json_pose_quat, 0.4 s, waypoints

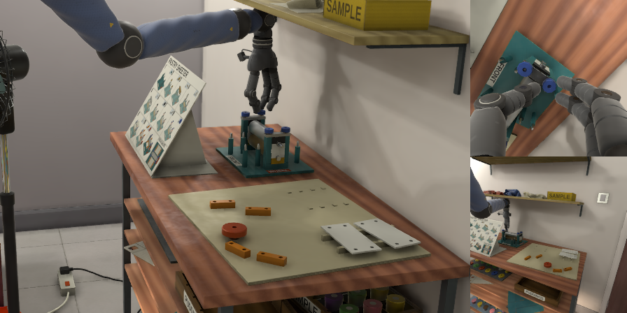R 985 -462 913, 4 -1 -100, 99 -11 4, 25, tips 0 -25 176, 15 23 178, -15 23 178. Base. Camera -1007 -1558 1464, 82 49 -30, 52 -85 4
{"arm": {"position": [0.985, -0.462, 0.913], "rotation": [0.019, 0.745, 0.667, 0.013], "gripper": 0.025, "thumb": [0.000, -0.025, 0.176], "index": [0.015, 0.023, 0.178], "middle": [-0.015, 0.023, 0.178]}, "base": [0.000, 0.000, 0.000]}

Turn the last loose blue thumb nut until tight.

{"arm": {"position": [0.985, -0.464, 0.912], "rotation": [0.010, 0.432, 0.901, 0.023], "thumb": [0.000, -0.024, 0.176]}}
